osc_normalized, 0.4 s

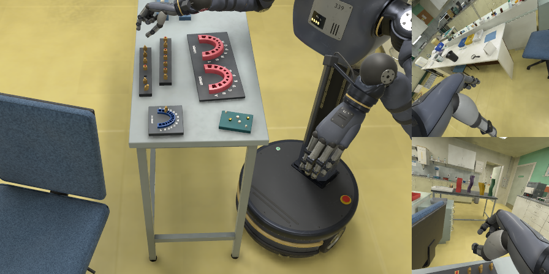R 405 -520 154, 62 -13 -78, 33 -85 40, 12, tips 15 28 124, 15 65 126, 6 43 74, -10 40 66, -21 39 60. L 534 298 334, 0 0 -100, -100 0 0, 96, tips 15 12 123, 21 -106 124, 4 -106 125, -13 -107 122, -28 -104 102. Base. Camera 1223 611 1178, -47 -46 -75, -73 69 3

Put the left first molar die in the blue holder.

[-0.215, 0.088, -0.016, 0.401, 0.204, 0.022, 0.76, 0.000, 0.000, 0.000, 0.000, 0.000, 0.000, 0.000, 0.000, 0.000, 0.000, 0.000, 0.000, 0.000, 0.000, 0.000, 0.000, 0.000, 0.000, 0.000, 0.000, 0.000, -1.00, 0.000, 0.000, 0.000, 0.000, 0.000, 0.000, 0.000, 0.000, 0.000, 0.000, 0.000, 0.000, 0.000, 0.000, 0.000, 0.000, 0.000, 0.000]
